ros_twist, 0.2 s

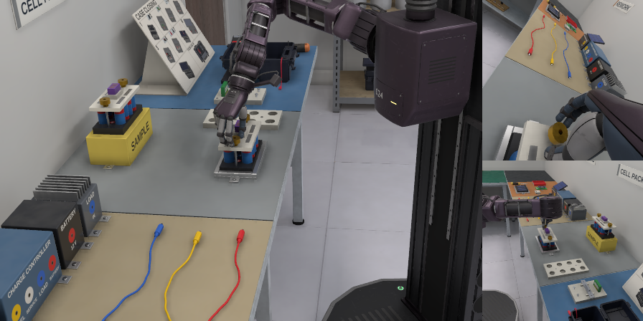R 432 -173 878, -1 -1 -100, 83 55 -1, 34, tips 13 16 105, 20 63 105, 5 63 105, -8 33 55, -18 33 50. Base. Camera 868 1190 1562, -28 -84 -46, -94 34 -5

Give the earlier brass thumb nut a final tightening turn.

twist: {linear: {x: 0.006, y: -0.003, z: -0.003}, angular: {x: -0.02, y: -0.01, z: 1.39}}
gripper: {position: 0.034}
thumb: {thumb_x: 0.000, thumb_y: 0.000, thumb_z: 0.000}
index: {index_x: 0.000, index_y: 0.000, index_z: 0.000}
middle: {middle_x: 0.000, middle_y: 0.000, middle_z: 0.000}
ring: {ring_x: 0.000, ring_y: 0.000, ring_z: 0.000}
little: {little_x: 0.000, little_y: 0.000, little_z: 0.000}
cmd_vel: {linear: {x: 0.000, y: 0.000}, angular: {z: 0.00}}
